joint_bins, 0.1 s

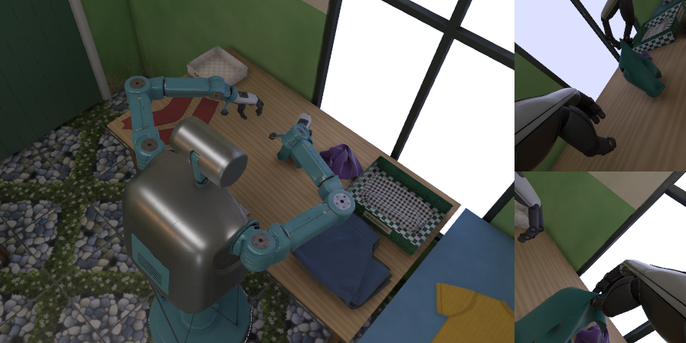R joints 92 17 -79 95 33 -67 62, 629 31 191, 33 12 -94, 87 33 35, 0, tips 17 43 122, 21 57 125, 4 56 124. L joints 98 65 -90 108 72 -42 21, 581 256 143, 15 -8 -98, -86 47 -17, 39, tips 15 -20 124, 21 -74 125, 4 -74 125. Torso joints 223. Base. Camera -347 -609 1538, 43 38 -82, 69 -72 3

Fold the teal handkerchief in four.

131 129 131 133 129 123 128 0 128 128 128 128 128 128 128 128 128 128 128 128 128 128 128 128 104 128 128 128 128 128 128 128 128 128 128 128 128 128
